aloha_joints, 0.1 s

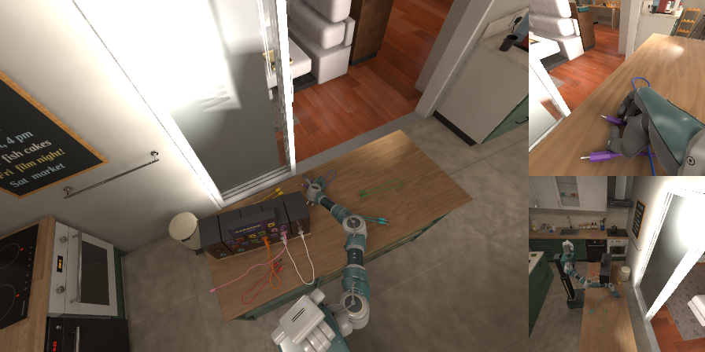R joints 72 39 -96 50 -144 49 -48, 758 -409 848, 55 10 -83, 20 -98 1, 13, tips 17 27 106, 17 66 108, 6 43 74, -10 40 66, -21 39 59. Torso joints 709. Base. Camera 91 9 2213, 53 -10 -84, -39 -91 -14
[1.260, 0.687, -1.675, 0.873, -2.514, 0.851, -0.837, 0.13, 0.017, 0.027, 0.106, 0.017, 0.066, 0.108, 0.006, 0.043, 0.074, -0.010, 0.040, 0.066, -0.021, 0.039, 0.059, 0.709, 0.000, 0.000, 0.000]

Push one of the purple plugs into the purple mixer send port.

[1.262, 0.689, -1.674, 0.879, -2.512, 0.853, -0.836, 0.13, 0.017, 0.027, 0.106, 0.017, 0.067, 0.108, 0.006, 0.043, 0.075, -0.009, 0.040, 0.066, -0.021, 0.039, 0.060, 0.709, 0.000, 0.000, 0.000]
